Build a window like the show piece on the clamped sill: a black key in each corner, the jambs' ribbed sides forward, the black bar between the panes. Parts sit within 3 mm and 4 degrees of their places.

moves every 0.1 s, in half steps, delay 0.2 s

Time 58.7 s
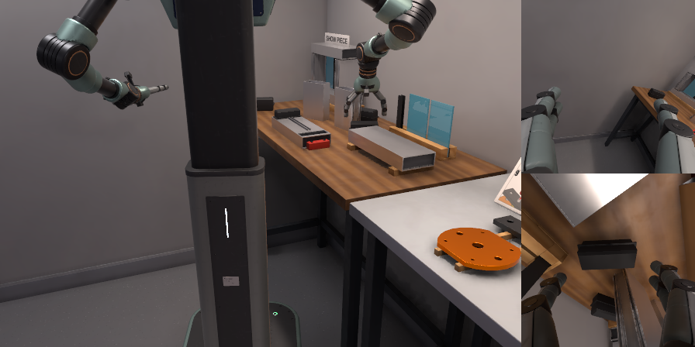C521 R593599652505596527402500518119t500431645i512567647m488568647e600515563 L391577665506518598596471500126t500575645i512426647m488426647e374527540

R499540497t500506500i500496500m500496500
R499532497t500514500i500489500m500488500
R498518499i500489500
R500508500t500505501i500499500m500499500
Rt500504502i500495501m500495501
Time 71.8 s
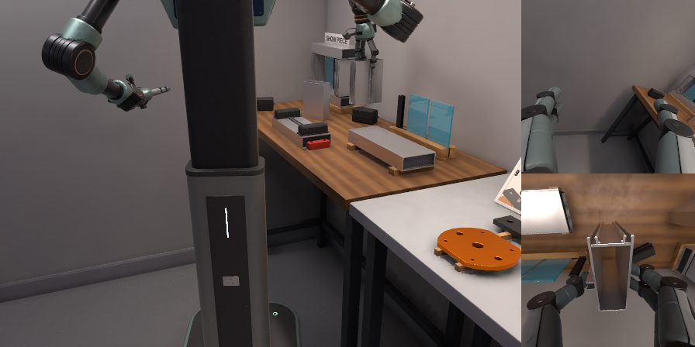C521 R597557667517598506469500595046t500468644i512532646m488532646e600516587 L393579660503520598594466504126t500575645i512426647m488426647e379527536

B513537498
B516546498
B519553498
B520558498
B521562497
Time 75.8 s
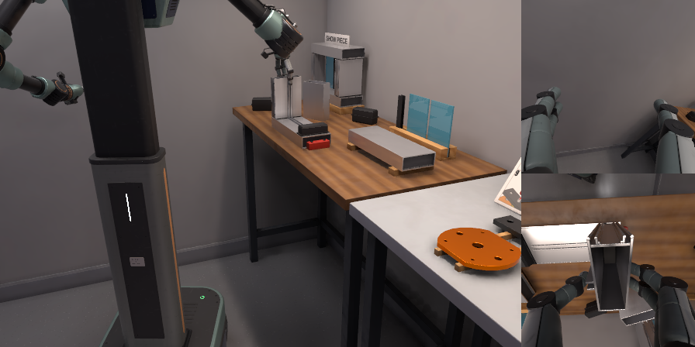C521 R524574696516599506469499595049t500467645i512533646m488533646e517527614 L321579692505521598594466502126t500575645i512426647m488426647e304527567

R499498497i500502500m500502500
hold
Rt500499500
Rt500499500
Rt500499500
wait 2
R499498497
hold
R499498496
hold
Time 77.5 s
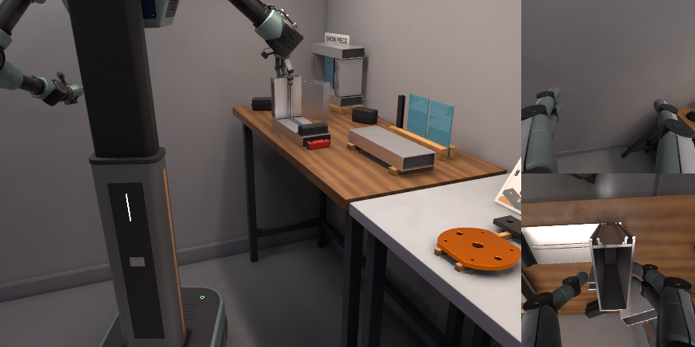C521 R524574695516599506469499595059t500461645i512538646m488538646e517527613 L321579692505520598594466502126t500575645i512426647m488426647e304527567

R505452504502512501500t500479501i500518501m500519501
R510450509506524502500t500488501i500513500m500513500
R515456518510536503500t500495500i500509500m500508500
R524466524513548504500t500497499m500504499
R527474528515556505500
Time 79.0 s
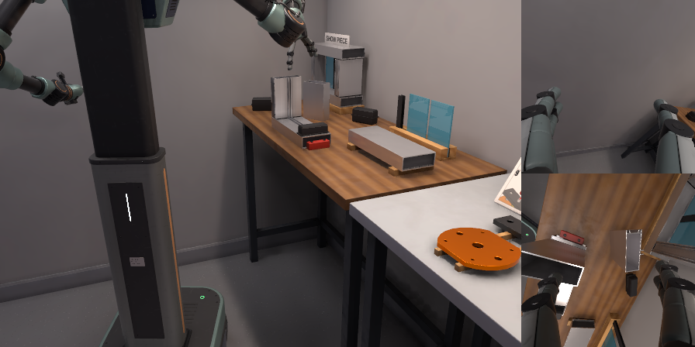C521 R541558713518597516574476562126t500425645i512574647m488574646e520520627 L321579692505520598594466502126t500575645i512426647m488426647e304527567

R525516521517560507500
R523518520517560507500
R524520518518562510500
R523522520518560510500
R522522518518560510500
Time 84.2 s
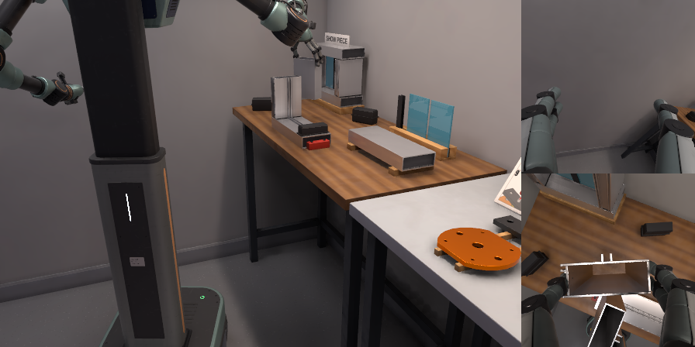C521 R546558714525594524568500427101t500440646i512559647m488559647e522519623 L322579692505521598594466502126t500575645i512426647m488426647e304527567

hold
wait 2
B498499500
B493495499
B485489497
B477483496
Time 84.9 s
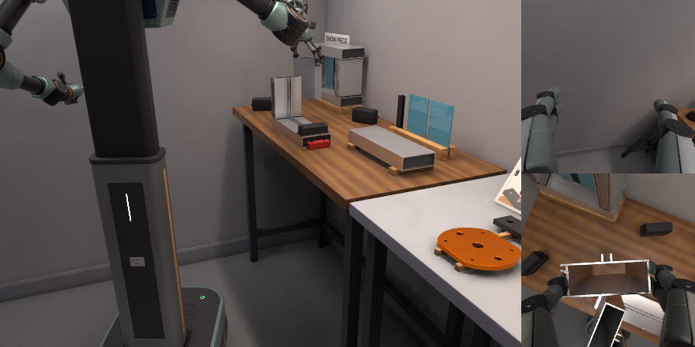C521 R546558714525594524568500427101t500440646i512559647m488559647e523519622 L322579692505521598594466502126t500575645i512426647m488426647e304527567

B469478495
B461473494
B456469492
B451466491
B447463491
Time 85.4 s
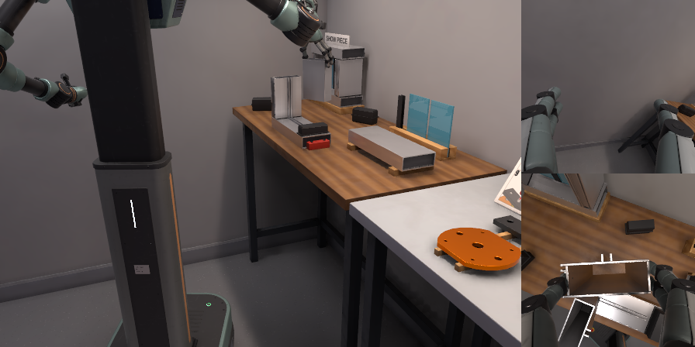C521 R557558698526594523567500426101t500440646i512559647m488559647e532518606 L331579679507521598594466501126t500575645i512426647m488426647e312527555

B443461491
B443460490
B442460490
B442459490
B443461490
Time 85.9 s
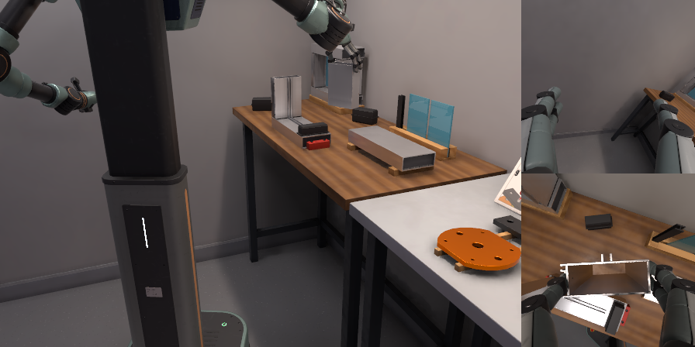C521 R578558663526594523565500424101t500440646i512559647m488559647e550519573 L352579652510520597594466498126t500575645i512426647m488426647e328527529

B447463491
B452466492
B458470493
B463474493
B470479495
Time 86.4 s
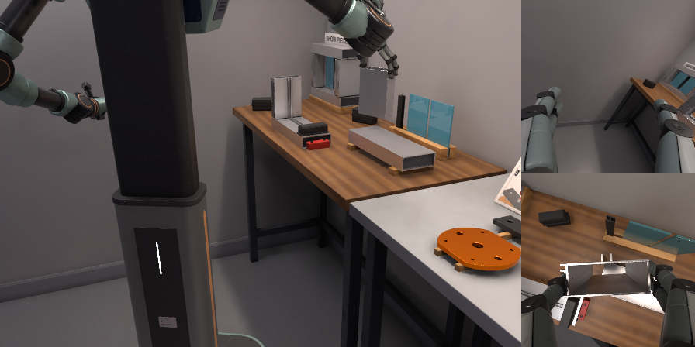C521 R599558626527594522562501422101t500440646i512559647m488559647e567519538 L373579623513520597594466494126t500575645i512426647m488426647e345527501

B477484496
B486490498
hold
hold
hold
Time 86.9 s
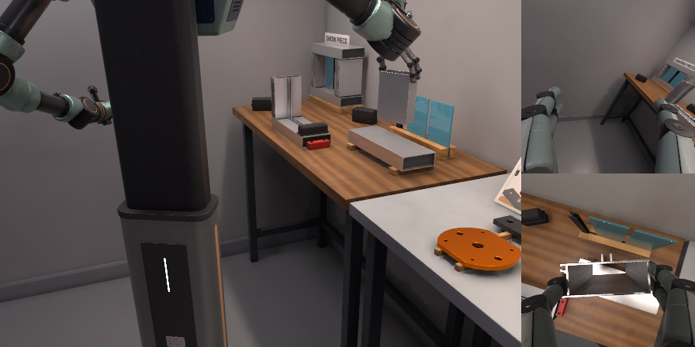C521 R608558608527594522561501421101t500440646i512559647m488559647e575519520 L382579608515520597594466493126t500575645i512426647m488426647e352527487

hold
hold
hold
hold
hold
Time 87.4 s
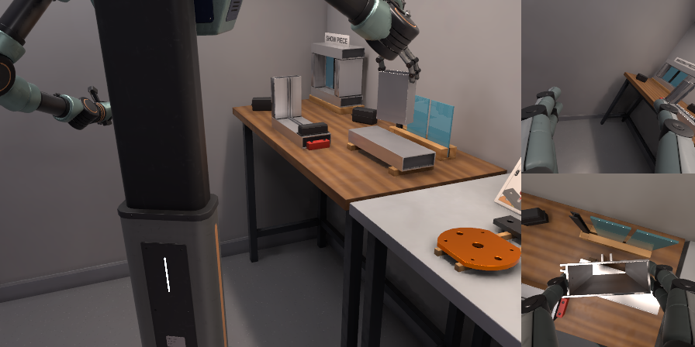C521 R608558609527594521561500421101t500440646i512559647m488559647e575519520 L382580610515521597594466493126t500575645i512426647m488426647e352527487

hold
hold
hold
R485494501500494500500
R471494505499486502500
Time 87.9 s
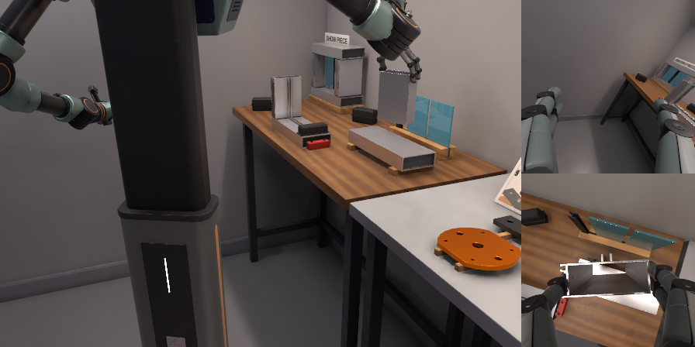C521 R608558609527594521561500421101t500440646i512559647m488559647e575519520 L382579609515521597594466493126t500575645i512426647m488426647e352527487

R446496518497472503500
R421498529495460503500
R399498541495448503500
R388498546497442503500
R384498546499440504500
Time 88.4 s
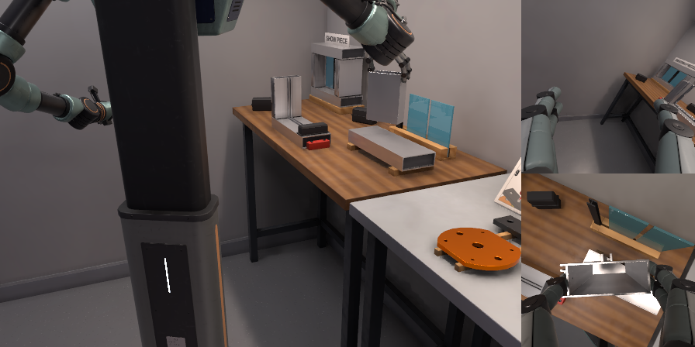C521 R598559612521595524575500433101t500440646i512559647m488559647e571523523 L382579609515520597594466493126t500575645i512426647m488426647e352527487

R382498546499438504500
R385498543501438503500
R387500543504438501500
R392502543506440500500
R397504540508444501500
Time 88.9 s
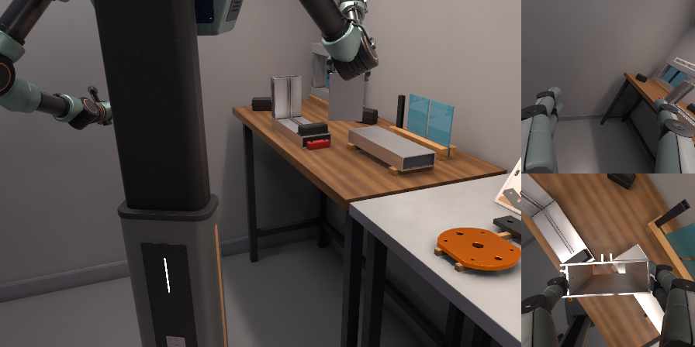C521 R568560625504596529599501483101t500440646i512559647m488559647e555534536 L382579609515521597594466493126t500575645i512426647m488426647e352527487

R421508531506456500500
R443510519504468499500
R470510509504482501500
R489506501
hold
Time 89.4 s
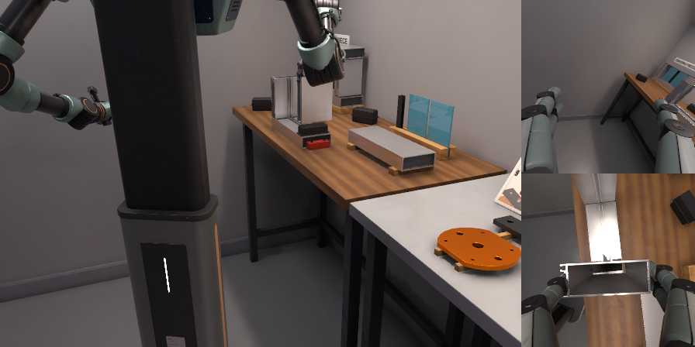C521 R544563635491594532596500527101t500440646i512559647m488559647e538539544 L382579609515521597594466493126t500575645i512426647m488426647e352527487

R501498496500500500500
hold
hold
R498500499
R500506500
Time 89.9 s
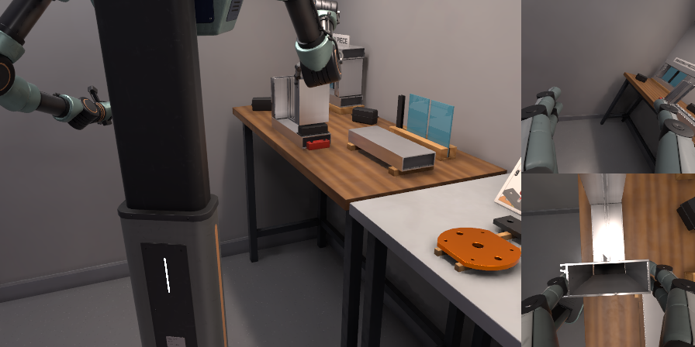C521 R543564636489594533595500530101t500440646i512559647m488559647e537540544 L382579609515521597594466493126t500575645i512426647m488426647e352527487

R501518498501502498500
R501526498
R499530496
R502542494t500521501i500484501m500484501
R502546492t500507501i500495501m500494501
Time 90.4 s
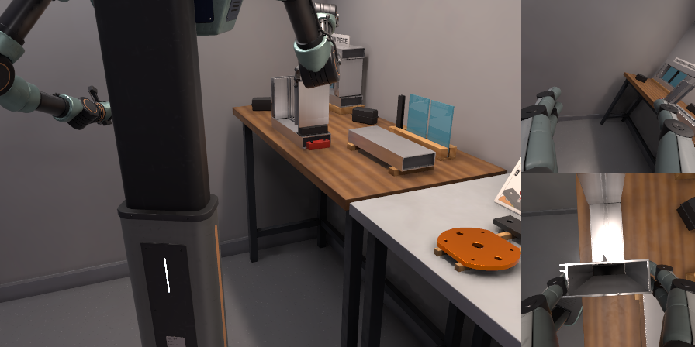C521 R543566637490594534596499529101t500440646i512559647m488559647e536540544 L382579609515520597594466493126t500575645i512426647m488426647e352527487

R502544494t500499500i500501500m500500501
Rt500497500i500501500m500501500
Rt500497501i500502501m500502501
Rt500498501i500503501m500502501
R502504494t500497501i500504500m500505500
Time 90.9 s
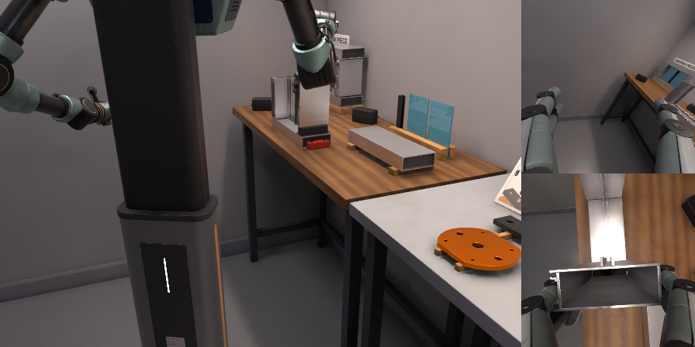C521 R543572637490594533596500529108t500437645i512561647m488562647e536541543 L382579609515520597594466493126t500575645i512426647m488426647e352527487

Rm500504500
Rm500503500
hold
Rt500501501
Rt500502501m500499500
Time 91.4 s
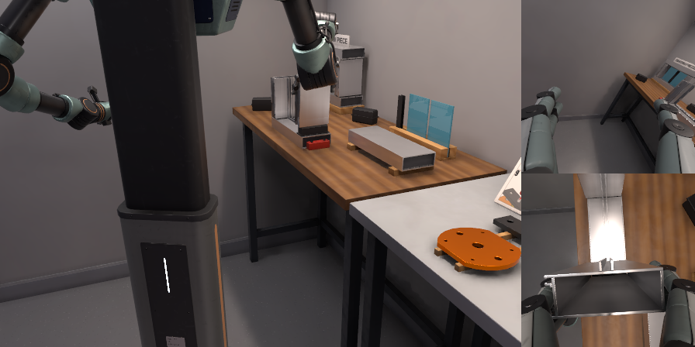C521 R543573637490594533596500529119t500431645i512565647m488569647e535541543 L382579609515520597594466493126t500575645i512426647m488426647e352527487

R501494496t500505501i500498500m500498501
R502488494t500510502i500495501m500494502
R502478492t500514502i500491502m500489503
R503472490t500519502i500487502m500485503
R502474492t500530501i500477502m500477503
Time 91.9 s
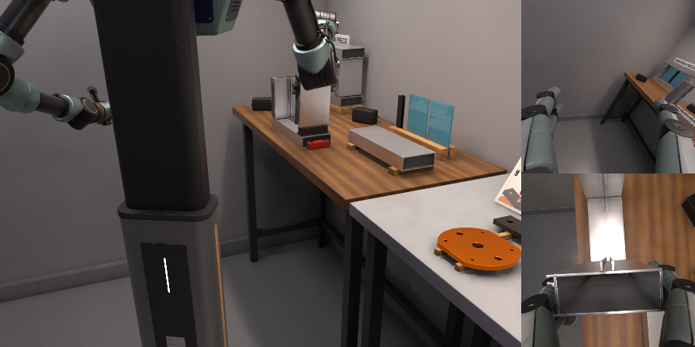C521 R543572636490594533596500529112t500435646i512563647m488567647e536541542 L382579609515520597594466493126t500575645i512426647m488426647e352527487

R502478494t500535499i500472502m500474503
Rt500535498i500472501m500476502
R501488498i500470500m500475501
Rt500531498i500473501m500477501
Rt500534497i500469500m500474501
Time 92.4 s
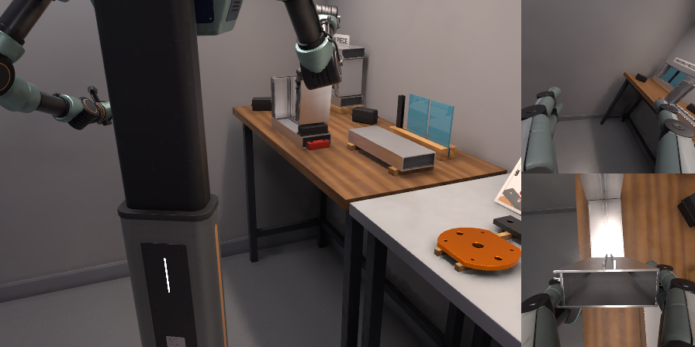C521 R544568635490594533596500529101t500442647i512561648m488561649e537541542 L382579609515521597594466493126t500575645i512426647m488426647e352527487

Rt500535497m500473501
hold
Rt500536498
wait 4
R499496496
hold
R501496496
hold
hold
R498496499500498500500
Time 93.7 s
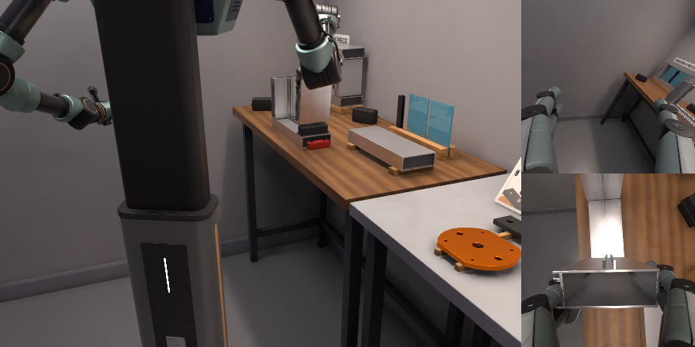C521 R544567635490594533596500529101t500442646i512561648m488560648e538541542 L382579609515521597594466493126t500575645i512426647m488426647e352527487

R497496501496498499500
R495498503492498498500
R494498506489498496500
R493500508487496496500
R493498508487496496500
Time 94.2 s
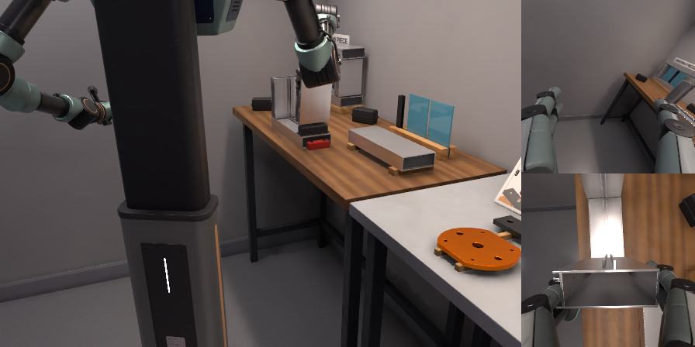C521 R544568636491595530595500531101t500442646i512561648m488560648e536540545 L382579609515520597594466493126t500575645i512426647m488426647e352527487

R494498504490498497500
R497496501494498498500
R499496497
hold
R499496496
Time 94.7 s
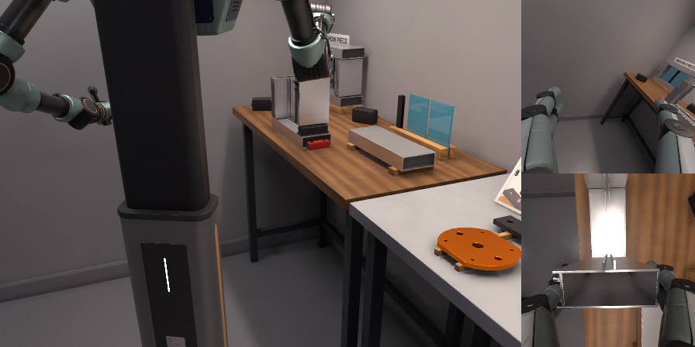C521 R543569638493598521594500533101t500442646i512561648m488560648e532538552 L382579609515521597594466493126t500575645i512426647m488426647e352527487

hold
hold
hold
R499498496498500499500
hold
R499500496
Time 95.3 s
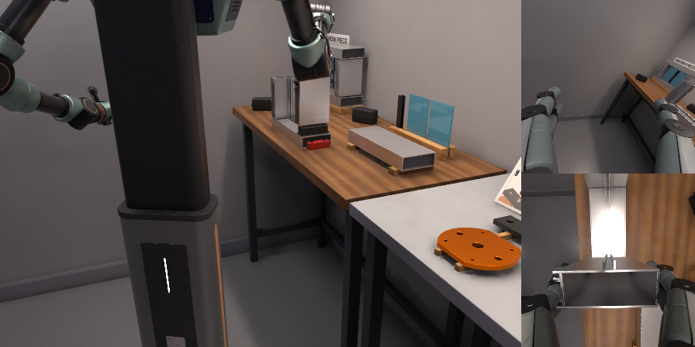C521 R543569638493598520594500533101t500442646i512561648m488560648e532537552 L382579609515521597594466493126t500575645i512426647m488426647e352527487

R499502496
R499506496
R499506496
R499506497
R499506497
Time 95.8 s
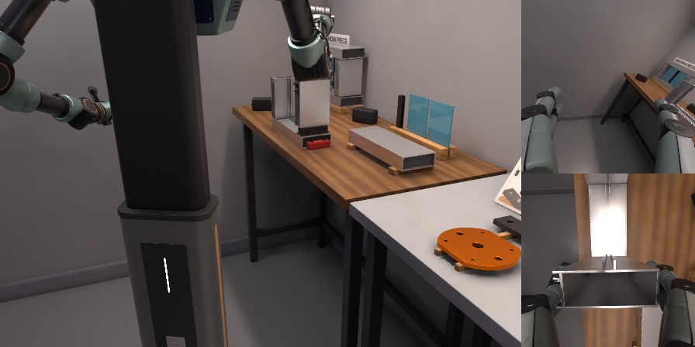C521 R543571637493598519594500533101t500442646i512561648m488560648e532538552 L382579609515521597594466493126t500575645i512426647m488426647e352527487

R499506497
R501506498
R501506498
R501506498
R499506497
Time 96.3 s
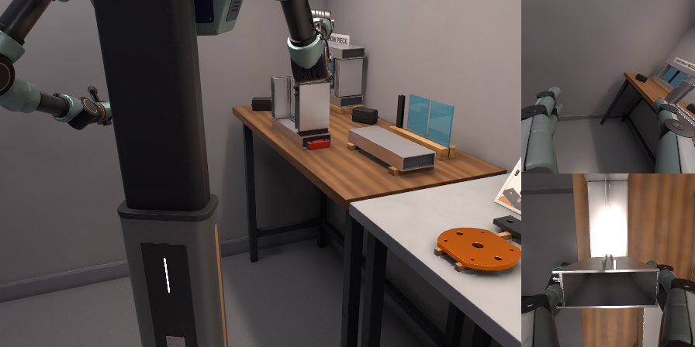C521 R543574637493598519594500533101t500442646i512561648m488560648e532538551 L382579609515521597594466493126t500575645i512426647m488426647e352527487

R499506497
R499506496
R501504496
R501502498
hold
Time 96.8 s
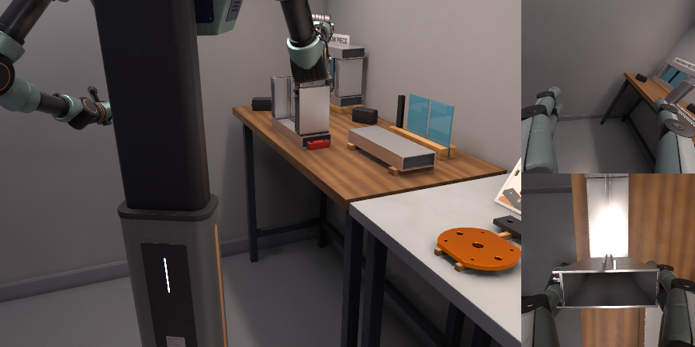C521 R542577637493598519594500533101t500442646i512561648m488560648e531539550 L382579609515521597594466493126t500575645i512426647m488426647e352527487

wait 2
R499498497t500518501i500484502m500487502
Rt500499500i500500501m500500501
Rt500499500i500501500m500501500
Rt500498500i500502500m500502500
Rt500497500i500503500m500503500
Rt500491500i500506500m500506500
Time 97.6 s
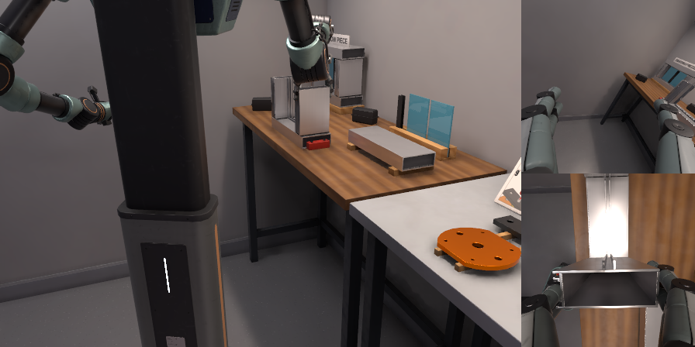C521 R542577637493598519594500533105t500440646i512563648m488562648e531539550 L382579609515520597594466493126t500575645i512426647m488426647e352527487

Rt500490499m500508499
Ri500502499
Rt500498499m500502499
Rm500498499
Rt500501500
